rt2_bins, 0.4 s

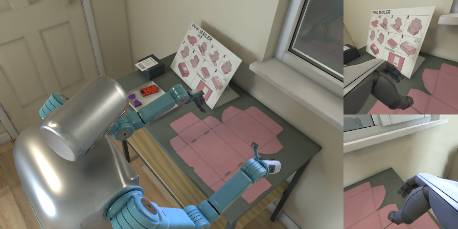R 679 -218 110, 44 60 -66, 68 -71 -19, 50, tips 15 14 124, 21 79 126, 4 79 125. L 682 172 108, 40 -42 -81, -59 -80 12, 49, tips 15 -15 124, 21 -79 125, 4 -80 125. Base. Camera -59 -551 1173, 41 54 -74, 79 -61 0

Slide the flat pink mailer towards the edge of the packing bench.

0 128 128 107 128 128 128 122 128 128 128 128 128 128 128 128 128 128 128 106 128 128 128 123 128 128 128 128 128 128 128 128 128 128 128 128
